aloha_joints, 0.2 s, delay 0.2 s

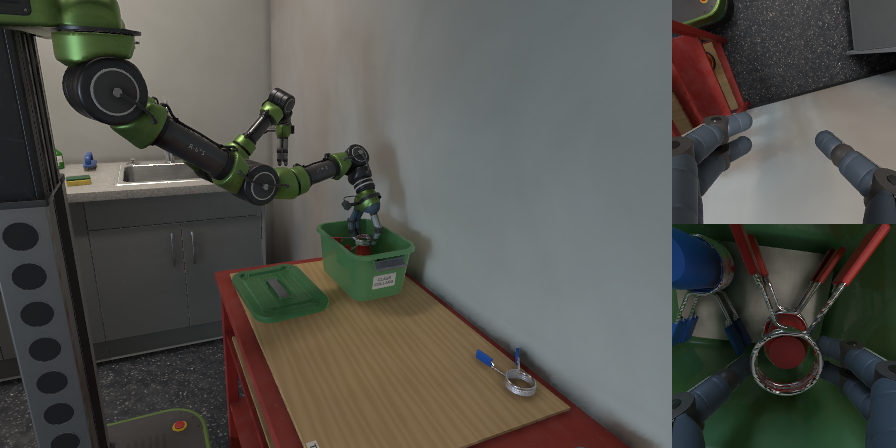R joints -19 49 50 -41 -100 -92, 719 -75 122, 0 0 -100, -25 97 0, 50, tips 0 -33 145, 12 35 146, -12 35 146. L joints 19 40 93 -30 -103 -144, 627 460 260, 0 -1 -100, 36 93 -1, 54, tips 0 36 146, 12 -35 147, -12 -35 147. Torso joints 645. Base. Camera 143 -1162 598, 38 86 -33, 92 -39 3
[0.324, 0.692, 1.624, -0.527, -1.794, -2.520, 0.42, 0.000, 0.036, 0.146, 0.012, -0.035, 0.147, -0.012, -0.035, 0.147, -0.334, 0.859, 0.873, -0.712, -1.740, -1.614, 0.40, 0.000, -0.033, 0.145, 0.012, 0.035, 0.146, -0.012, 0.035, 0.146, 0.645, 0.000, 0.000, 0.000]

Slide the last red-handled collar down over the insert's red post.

[0.324, 0.692, 1.624, -0.526, -1.794, -2.520, 0.43, 0.000, 0.036, 0.146, 0.012, -0.035, 0.147, -0.012, -0.036, 0.147, -0.333, 0.856, 0.749, -0.701, -1.642, -1.531, 0.28, 0.000, -0.009, 0.138, 0.012, 0.012, 0.140, -0.012, 0.014, 0.141, 0.645, 0.000, 0.000, 0.000]
